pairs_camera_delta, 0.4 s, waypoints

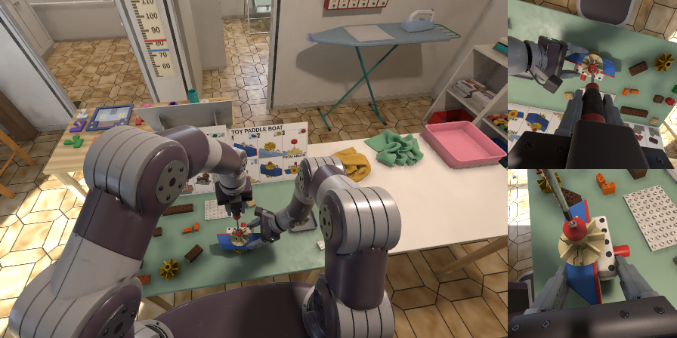R -10 249 876, -67 48 57, -2 -78 63, 69. L -55 121 710, 0 63 78, -98 15 -12, 30. Base. Camera 901, 0 -64 -77

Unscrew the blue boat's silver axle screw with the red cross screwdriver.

R: position x=+0 y=+0 z=+0 rotation rx=+0.0 ry=+0.0 rz=+0.1 grip=-10 | L: position x=+0 y=+5 z=+7 rotation rx=+0.0 ry=-0.6 rz=-1.5 grip=-10 | base forward=+0 left=+0 turn_left=+0.0
